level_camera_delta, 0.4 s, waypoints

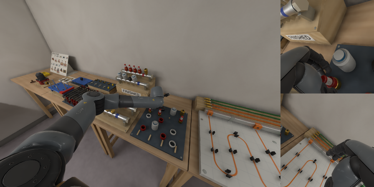R 470 177 101, 0 100 -1, 38 1 93, 96, tips 17 -13 122, 29 106 123, 6 107 125, -18 107 121. L 82 536 550, 4 99 -10, 43 -11 -90, 34, tips 17 -22 124, 26 -72 125, 6 -72 125, -13 -40 66. Base. Head 22 36. Camera 580, 0 58 81, 100 0 0

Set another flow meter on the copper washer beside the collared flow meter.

R500500500 L500506500500500500498t500498500i500501500m500501500r500500500
